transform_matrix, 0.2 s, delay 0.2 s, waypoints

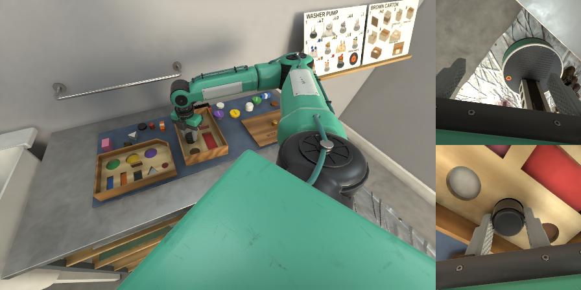R 497 -356 50, 0 0 -100, -96 -26 0, 40. L 447 306 345, 0 0 -100, 0 -100 0, 110. Base. Head -50 50. Camera 91 -69 566, 42 -48 -77, -76 -64 -1
right matrix: 0.264 -0.965 0.004 0.497 -0.965 -0.264 0.003 -0.356 -0.002 -0.004 -1.000 0.050; gripper: 0.040
left matrix: 1.000 0.001 0.002 0.447 0.001 -1.000 0.002 0.306 0.002 -0.002 -1.000 0.345; gripper: 0.110
base: 0.000 0.000 0.000
head: -0.870 0.875

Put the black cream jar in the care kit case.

right matrix: 0.264 -0.965 0.003 0.497 -0.965 -0.264 0.002 -0.356 -0.001 -0.004 -1.000 0.040; gripper: 0.029
left matrix: 1.000 0.001 0.001 0.446 0.001 -1.000 0.000 0.306 0.001 0.000 -1.000 0.344
head: -0.861 0.874
